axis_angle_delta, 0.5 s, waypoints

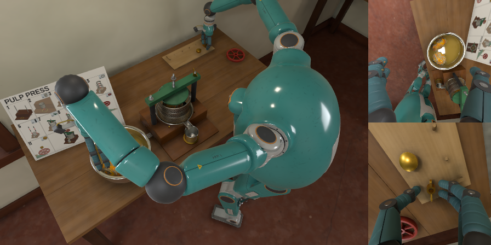R 479 -559 30, 1 0 -100, 60 -80 0, 35, tips 0 -27 146, 12 26 146, -12 26 146. L 497 405 392, 0 0 -100, 71 -70 0, 126, tips 0 88 137, 12 -87 139, -12 -87 139. Base. Camera 108 682 1104, 21 -52 -83, -92 -40 2

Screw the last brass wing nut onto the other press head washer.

right position: 0.0 0.0 0.0; gripper: 2.2; thumb: 0.0 0.9 0.0; index: 0.0 -0.7 0.0; middle: 0.0 -0.6 0.0
left position: 0.0 0.0 0.0; thumb: 0.0 -0.1 0.1; index: 0.0 0.1 0.0; middle: 0.0 0.1 0.0
base: 0.0 0.0 0.0
